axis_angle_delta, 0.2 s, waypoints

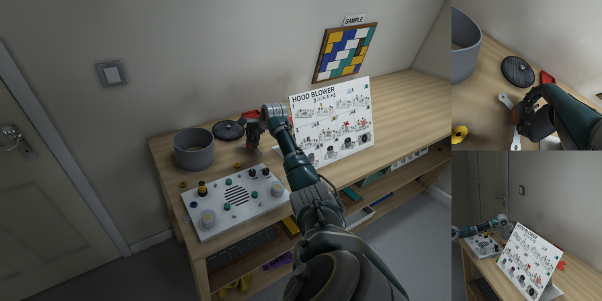R 526 -661 939, 3 -1 -100, 85 -53 3, 41, tips 15 20 124, 24 76 125, 6 75 125, -10 42 56, -22 42 51. Base. Head -46 40. Camera 113 -69 1493, 53 -55 -65, -72 -69 0

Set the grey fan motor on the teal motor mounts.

position: -1.7 3.0 3.4; rotation: -0.04 -0.04 1.00 8.5; gripper: 2.6; thumb: 0.4 3.3 -1.1; index: -0.2 -1.9 -0.4; middle: 0.0 -1.6 -0.5; ring: 0.0 0.0 0.1; little: 0.1 -0.1 0.0
base: 0.0 0.0 0.0
